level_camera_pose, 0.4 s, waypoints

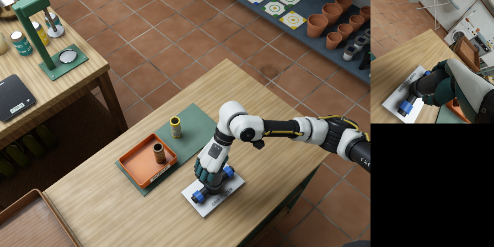R 45 1022 454, 1 100 0, -63 1 -78, 59, tips 15 10 125, 21 84 125, 4 84 126, -12 84 122, -28 86 109. Base. Camera 2012, -4 84 53, 100 5 0
R511755364501600500437501422059t500500500i500500500m500500500r500500500l500500500 B500500500

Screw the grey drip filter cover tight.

R511755363500600500488500401041t500511500i500488500m500488500r500488500l500488500
